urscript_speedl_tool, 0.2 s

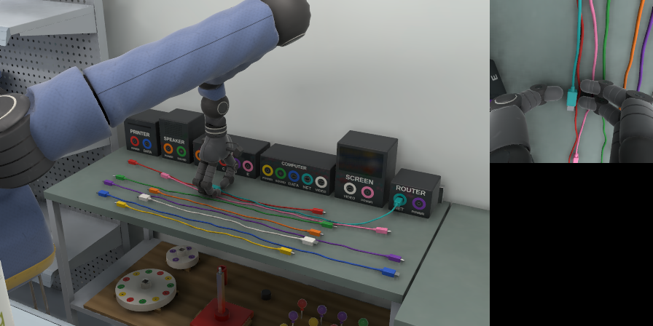R -90 823 1573, 0 100 1, -59 1 -81, 26, tips 0 -25 158, 15 23 159, -15 23 159. Base. Camera 824, -1 42 91, 100 2 0

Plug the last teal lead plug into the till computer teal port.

speedl(in_tool([-0.002, -0.004, -0.006, 0.00, 0.00, 0.00]), a=5)
rq_move(211)
set_thumb([0.000, 0.000, 0.000])
set_index([0.000, 0.002, 0.005])
set_middle([0.000, 0.000, 0.000])
set_base([0.000, 0.000, 0.00])
